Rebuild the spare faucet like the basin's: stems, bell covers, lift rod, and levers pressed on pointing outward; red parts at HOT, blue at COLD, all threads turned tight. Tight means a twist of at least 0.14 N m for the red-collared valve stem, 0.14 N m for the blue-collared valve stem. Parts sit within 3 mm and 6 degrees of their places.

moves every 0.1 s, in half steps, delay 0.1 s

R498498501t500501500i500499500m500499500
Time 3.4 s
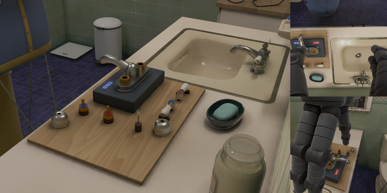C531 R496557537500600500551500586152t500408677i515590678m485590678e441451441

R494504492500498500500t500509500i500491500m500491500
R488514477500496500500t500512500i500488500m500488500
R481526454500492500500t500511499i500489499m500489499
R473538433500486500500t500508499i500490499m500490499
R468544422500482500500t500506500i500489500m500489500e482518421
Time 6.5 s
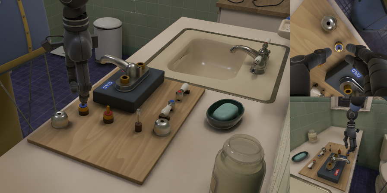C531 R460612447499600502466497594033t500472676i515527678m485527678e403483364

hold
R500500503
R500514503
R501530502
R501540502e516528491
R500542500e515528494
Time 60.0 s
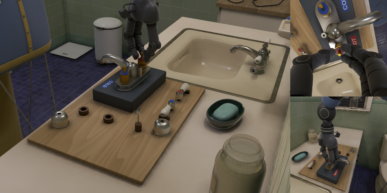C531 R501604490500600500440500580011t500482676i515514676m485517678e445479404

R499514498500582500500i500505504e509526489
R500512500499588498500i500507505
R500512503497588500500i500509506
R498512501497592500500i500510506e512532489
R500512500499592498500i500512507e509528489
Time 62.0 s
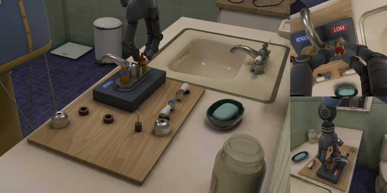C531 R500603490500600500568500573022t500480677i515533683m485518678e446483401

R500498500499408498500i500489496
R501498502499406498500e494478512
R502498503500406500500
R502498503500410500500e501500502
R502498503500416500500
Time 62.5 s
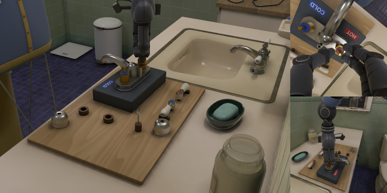C531 R500603490500600500487500599015t500480677i515519678m485518678e444476404

R502498503500412500500
R501498504500408500500e495476516
R501500504499406498500
R501498504499404498500
R501498504500404500500e493478518
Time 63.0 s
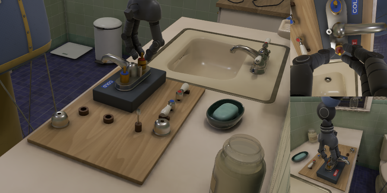C531 R501603490500600500415500553015t500480677i515519678m485518678e443472408

R501500504500406500500
R499498506500406500500e491476519
R498498507500404500500
R498498507500404500500e493476520
R498498504502404499500
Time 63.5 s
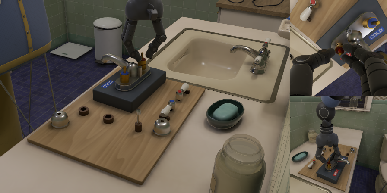C531 R501603491499600500407500464015t500480677i515519678m485518678e441465414

R498498504502404499500e490476520
R498498504499406498500
R496498505499406498500
R498498504500404500500e492476523
R497498502500404500500
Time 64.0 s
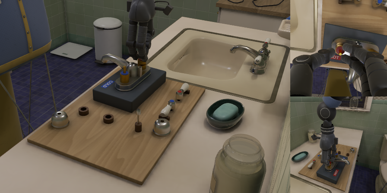C531 R501603492500600500472500404015t500480677i515519678m485518678e438458420

R497498502500406500500e490476527
R497500502500404500500
R498498501500410500500
R498498501500446500500
hold
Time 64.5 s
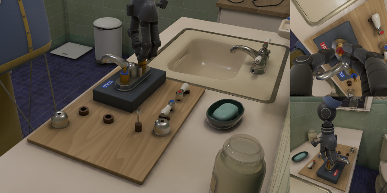C531 R500603491500600500555500416015t500480677i515519678m485518678e436451428

hold
R500498503500500500500
hold
R498500504t500501500
R498508501t500504499i500497499m500497499
R500516500500508500500t500501500i500498500m500499500e512512499
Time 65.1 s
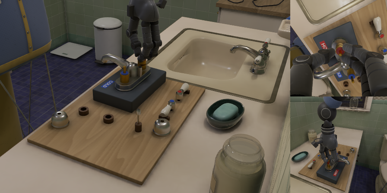C531 R500604492500600500557500418015t500481677i515518678m485518678e435450429

R501512502500542500500t500504499i500497499m500497499e513518488
R500506503500576500500t500499501i500500501m500500501e516526474
R501508502500592500500
R501506502500598500500
R501506502500598500500e516534471
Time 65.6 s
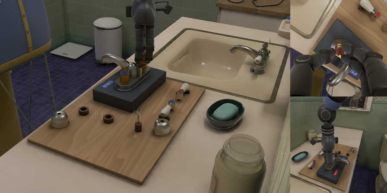C531 R500605491500600500503500400012t500482677i515516678m485516678e438455424

R501508502500596500500
R501506502500598500500
R501506502501598502500t500501500e514534475
R501508502501596502500
R500506500498598501500t500501499
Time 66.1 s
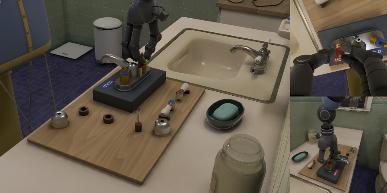C531 R501605491500600501422500437013t500481677i515516678m485517678e440462417

R500506500498598501500e516536474
R500508500500598500500
R499506498500596500500i500501501e511532477
R499506498500596500500
R498506501500596500500t500502500
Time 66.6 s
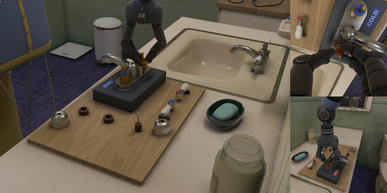C531 R501605490500600500403500524013t500481676i515517678m485517678e443470410

R497506500500598500500e510532480
R497506500498598501500
R497506500498598501500
R498506501500596500500m500498500e510532483
R496508501500596500500
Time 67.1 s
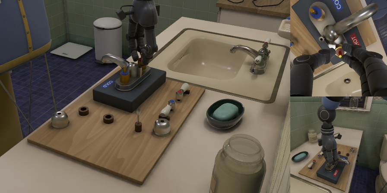C531 R501605490500600501461500592013t500482677i515517678m485518678e445478404

R496506501498598501500e511530487
R497506502498598501500t500502499m500497499
R497508502498598501500e512530489
R497506502498598501500e511530487
R497506502498598501500i500499500m500497500
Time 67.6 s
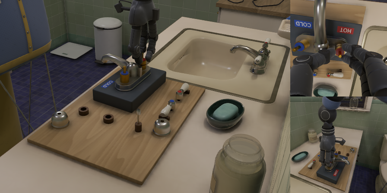C531 R500605490500600500550500586014t500482676i515517679m485518678e447484401

R497506502500590500500e509528489
R498506501500556500500t500503500
Ri500499499
R498506501498504501500m500496499
Rt500503499
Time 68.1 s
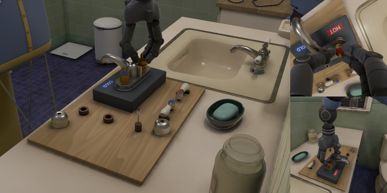C531 R500605490500600500587499550013t500481677i515517678m485517678e448488399

hold
R498504501t500502499i500500499m500498499
R498494501t500501499e494490502
R498484501500494500500i500501500e488474507
R500484500500460500500e488470507
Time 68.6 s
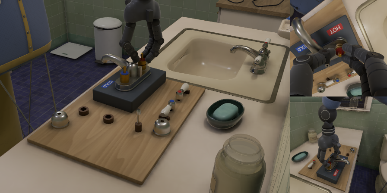C531 R500605490500600500587500550013t500482676i515518677m485517678e448487400

R500492500500422500500t500499500m500501500e490474507
R500496500500406500500t500498501e491478509
R501498502500404500500m500502501
R503498500499406498500
R502498503499406498500e494478512
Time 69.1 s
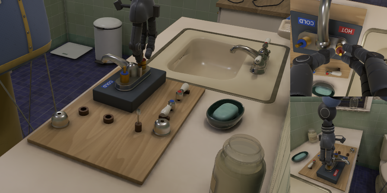C531 R500603490500600500528500596015t500481677i515518678m485517678e445480403

R502500503500404500500
R502498503500404500500e493476515
R502498503500406500500
R501498504500406500500e492476516
R501500504500404500500
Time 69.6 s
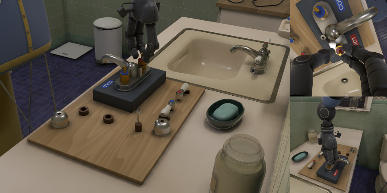C531 R501603490500600500440500580015t500481677i515518678m485518678e443473407

R501498504499404498500
R501498504500404497500e493476518
R499498506500404500500
R499498506500404500500e494476522
R499498506500406500500
